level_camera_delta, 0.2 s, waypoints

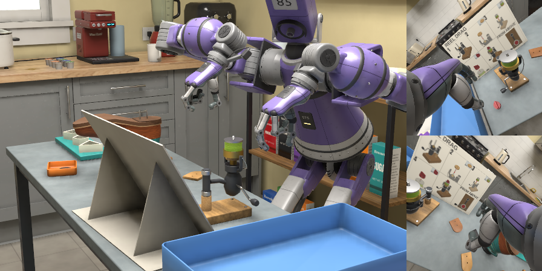R -6 345 1659, 0 100 0, -87 0 -49, 28, tips 16 17 107, 16 77 108, 6 44 74, -10 40 66. L 171 364 1389, 0 100 0, 90 0 44, 54, tips 15 -12 125, 24 -81 125, 6 -81 126, -10 -40 66. Base. Camera 575, 0 24 97, 100 0 0

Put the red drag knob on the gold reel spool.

R500500500500500500499i500500500m500500500r500500500 L505553496500500500501t500500500i500500501m500500500r500500500 B500500500
